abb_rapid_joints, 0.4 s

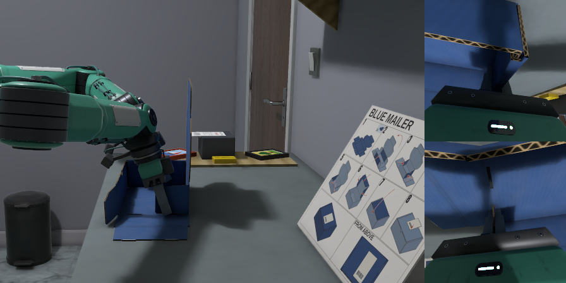R joints 91 32 -100 102 -109 75 -105, 635 -111 877, 32 -1 -95, 3 100 0, 2. L joints 86 37 -94 109 54 -75 76, 644 123 894, 52 -2 -85, 4 100 0, 13. Torso joints 572. Base. Camera 597 -1291 1255, 12 98 -19, 99 -11 2
T_ROB_R: MoveAbsJ [91.4,31.9,-100.1,101.5,-108.8,75.1,-105.1], vmax, fine, tool0;
T_ROB_R: g_MoveTo 2.0;
T_ROB_L: MoveAbsJ [86.3,36.6,-94.5,108.7,54.2,-74.9,75.6], vmax, fine, tool0;
T_ROB_L: g_MoveTo 13.5;
Set_torso [571.6];
Set_base [0.0,0.0,0.0];

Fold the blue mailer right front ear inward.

T_ROB_R: MoveAbsJ [90.6,32.0,-100.6,101.1,-109.0,74.2,-106.3], vmax, fine, tool0;
T_ROB_R: g_MoveTo 13.0;
T_ROB_L: MoveAbsJ [86.3,36.4,-94.4,108.6,54.3,-74.9,75.6], vmax, fine, tool0;
T_ROB_L: g_MoveTo 0.5;
